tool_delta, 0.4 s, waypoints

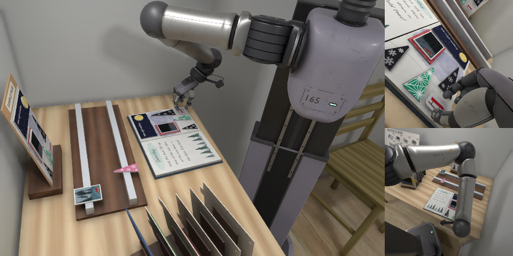R 28 591 889, 0 100 0, -92 0 -40, 11, tips 13 23 104, 12 57 105, 6 36 62, -8 34 56. Base. Camera 623, 7 61 79, 99 -11 0

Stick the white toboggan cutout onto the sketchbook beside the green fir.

R506501502500500500492t500505500i500494500m500500499r500500500 B500500500
